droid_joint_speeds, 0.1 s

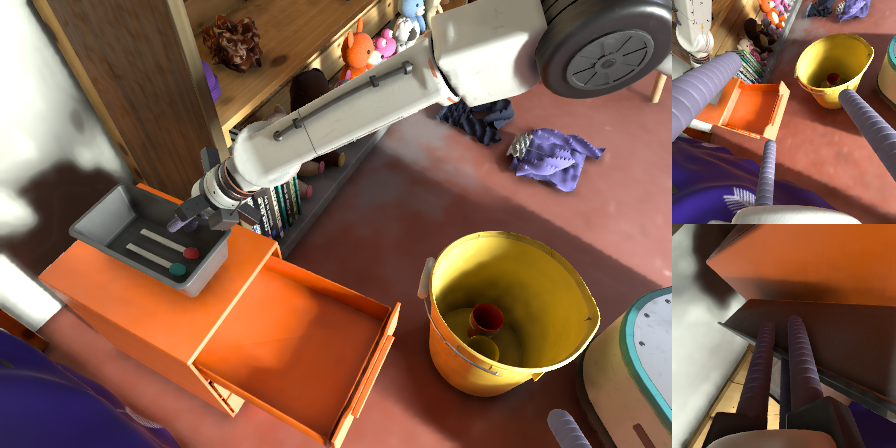R joints 103 13 -15 49 48 -9 59, 908 -524 378, 70 -24 -68, -63 25 -74, 19. L joints 130 24 28 100 51 -60 60, 569 -21 558, -16 -88 -44, -93 29 -23, 116. Torso joints 243. Camera 744 -20 940, -13 -60 -79, -97 24 -3

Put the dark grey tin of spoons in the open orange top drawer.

[0.62, 0.06, 0.29, 0.91, -0.18, 0.41, -0.40, 1.00, 0.00, 0.00, 0.00, 0.00, 0.00, 0.00, 0.00, 0.00, -0.001]
